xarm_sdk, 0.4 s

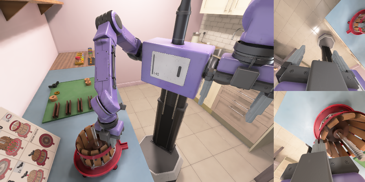R 520 -35 1005, 0 0 -100, 33 -95 0, 4. L 389 260 1267, 0 0 -100, 0 -100 0, 94. Base. Camera 710 216 1468, -68 -48 -56, -58 81 2
right.set_servo_cartesian([520.3, -35.3, 1004.6, -179.9, 0.2, 19.0])
right.set_gripper_position(39)
left.set_servo_cartesian([388.7, 260.5, 1266.6, 180.0, 0.0, 0.1])
left.set_gripper_position(850)
base.move(0.0, 0.0, 0.0)

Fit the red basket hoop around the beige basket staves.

right.set_servo_cartesian([520.5, -36.0, 1003.5, -179.9, 0.2, 19.0])
right.set_gripper_position(175)
left.set_servo_cartesian([388.8, 259.9, 1266.8, 180.0, -0.1, 0.1])
base.move(0.2, 0.0, 0.0)
